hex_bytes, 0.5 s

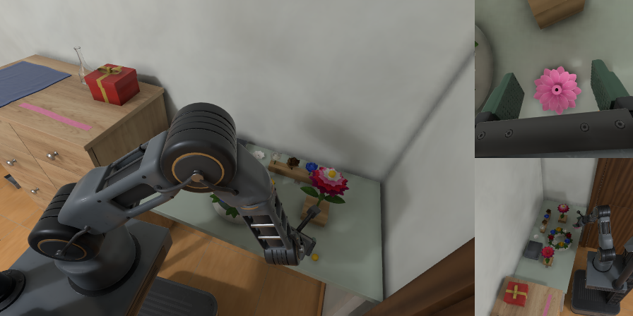R 204 655 367, 41 70 58, 82 0 -58, 86. Camera 720, 3 69 72, 100 -5 0

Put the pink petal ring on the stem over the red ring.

6F17DB8EC800800800160
